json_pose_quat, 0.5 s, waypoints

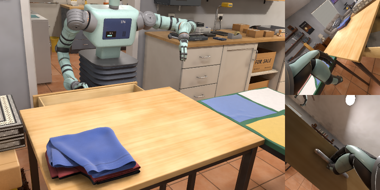R 277 -251 713, 84 14 -53, 53 1 85, 0, tips 13 33 103, 17 44 103, 4 44 103. L 486 233 942, 18 -10 -98, -86 46 -21, 44, tips 12 -11 104, 18 -67 105, 3 -67 105. Base. Camera 1656 -754 1311, -79 50 -37, 51 86 6
{"right": {"position": [0.277, -0.251, 0.713], "rotation": [0.299, 0.590, 0.645, 0.382], "gripper": 0.000, "thumb": [0.013, 0.033, 0.103], "index": [0.017, 0.044, 0.103], "middle": [0.004, 0.044, 0.103]}, "left": {"position": [0.486, 0.233, 0.942], "rotation": [0.052, -0.513, 0.852, -0.092], "gripper": 0.044, "thumb": [0.012, -0.011, 0.104], "index": [0.018, -0.067, 0.105], "middle": [0.003, -0.067, 0.105]}, "base": [0.000, 0.000, 0.000]}

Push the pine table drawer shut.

{"right": {"position": [0.306, -0.250, 0.715], "rotation": [0.299, 0.590, 0.645, 0.383], "thumb": [0.016, 0.059, 0.090], "index": [0.017, 0.030, 0.096], "middle": [0.004, 0.040, 0.101]}, "left": {"thumb": [0.013, -0.011, 0.104], "index": [0.017, -0.068, 0.105]}}
